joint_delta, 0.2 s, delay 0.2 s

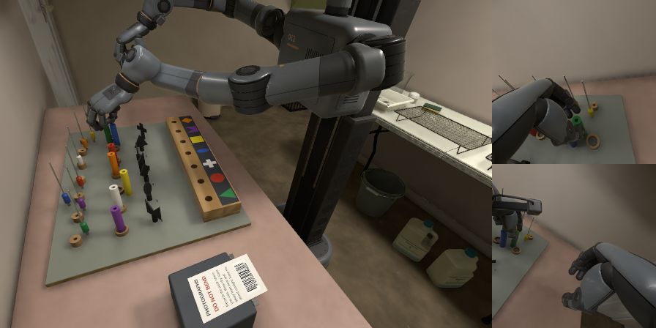R joints 27 96 -21 102 -98 59 -153, 559 -368 1021, 0 1 -100, 99 -10 0, 34, tips 16 21 123, 26 72 124, 6 73 125, -13 40 67. L joints 79 1 -77 55 36 -72 114, 680 -184 911, 16 -30 -94, -88 -48 0, 23, tips 17 -27 124, 25 -66 125, 6 -67 125, -13 -40 67. Torso joints 625. Base. Camera 621 606 1315, -40 -69 -60, -90 43 10

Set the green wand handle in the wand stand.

R500500500500500500500501t500500500i500500500m500500500r500500500 L498489495481498511500477t500492500i499511500m500510500r500500500 B500500500
